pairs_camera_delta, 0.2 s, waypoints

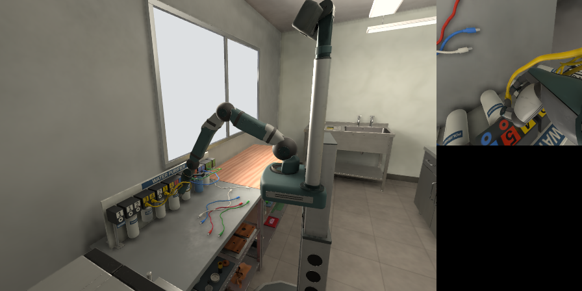R -230 288 1301, -27 43 86, -37 78 -51, 2, tips 18 34 107, 19 59 108, 7 44 63. Base. Camera 768, -4 -97 -25

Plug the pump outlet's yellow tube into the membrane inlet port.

position x=-23 y=-1 z=-1 rotation rx=+1.2 ry=-3.8 rz=-3.7 grip=-2 thumb thumb_x=+3 thumb_y=+21 thumb_z=-14 index index_x=+4 index_y=-20 index_z=-14 middle middle_x=+0 middle_y=+0 middle_z=+0 | base forward=+0 left=+0 turn_left=+0.0
